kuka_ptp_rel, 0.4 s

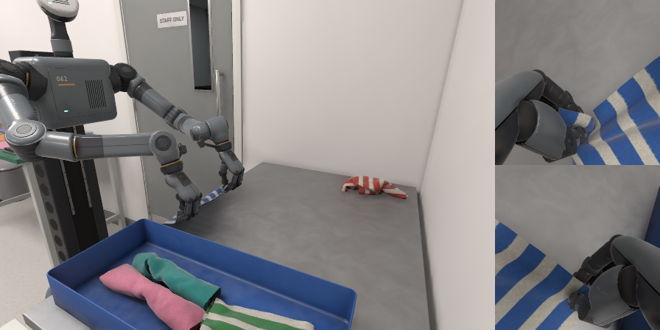R joints 51 24 -52 71 40 -74 48, 666 -77 855, -29 0 -96, 96 1 -29, 0, tips 17 46 120, 24 57 125, 6 56 123, -13 52 121. L joints 43 27 -39 73 35 -77 38, 667 152 855, -29 -1 -96, -96 0 29, 0, tips 18 -47 120, 24 -58 124, 6 -56 124, -13 -53 121. Torso joints 689. Base. Camera 1187 -632 1260, -46 83 -32, 88 48 0

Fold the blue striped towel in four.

R: PTP_REL {A1 0.32, A2 -0.38, A3 -0.13, A4 -0.93, A5 0.17, A6 0.32, A7 -0.25}
L: PTP_REL {A1 0.25, A2 -0.19, A3 -0.07, A4 -0.67, A5 0.13, A6 0.24, A7 -0.20}
